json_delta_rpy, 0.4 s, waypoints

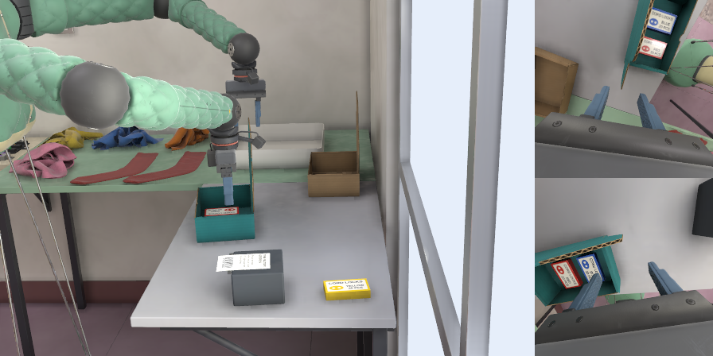R 697 -101 143, 0 0 -100, 8 -100 0, 82. L 733 211 241, -1 -10 -99, -100 -9 2, 50. Base. Camera 861 -1735 736, -4 95 -32, 100 2 -5

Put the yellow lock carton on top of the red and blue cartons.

{"right": {"position": {"x": 101.6, "y": -130.2, "z": 4.3}, "rotation": {"roll": 0.0, "pitch": 0.1, "yaw": -0.5}}, "left": {"position": {"x": 0.0, "y": 0.0, "z": -0.1}, "rotation": {"roll": 0.1, "pitch": 0.0, "yaw": 0.0}}}
